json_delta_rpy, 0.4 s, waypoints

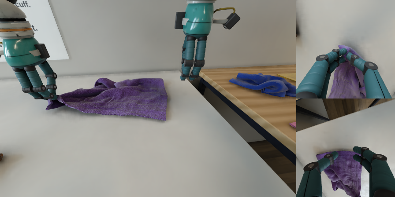R 524 -58 939, 7 0 -100, -100 -4 -7, 37, tips 0 -27 145, 12 26 147, -12 27 147. L 450 326 879, 0 1 -100, 97 24 0, 0, tips 0 10 146, 12 -5 146, -12 -6 148. Base. Head 7 34. Camera 196 10 1061, 82 10 -56, 12 -99 0

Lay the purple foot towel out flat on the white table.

{"right": {"position": {"x": -71.1, "y": 79.5, "z": -64.3}, "rotation": {"roll": -0.3, "pitch": 3.5, "yaw": -4.6}, "thumb": {"thumb_x": 0.0, "thumb_y": -0.6, "thumb_z": 0.5}, "index": {"index_x": 0.0, "index_y": 0.1, "index_z": 0.5}, "middle": {"middle_x": 0.0, "middle_y": -0.1, "middle_z": 0.1}}, "left": {"thumb": {"thumb_x": 0.0, "thumb_y": -25.7, "thumb_z": -14.6}, "index": {"index_x": 0.0, "index_y": 18.1, "index_z": -9.4}, "middle": {"middle_x": 0.0, "middle_y": 22.2, "middle_z": -11.6}}, "base": {"forward": 0.0, "left": 0.1, "turn_left": 0.0}, "head": {"pan": -0.1, "tilt": 0.0}}
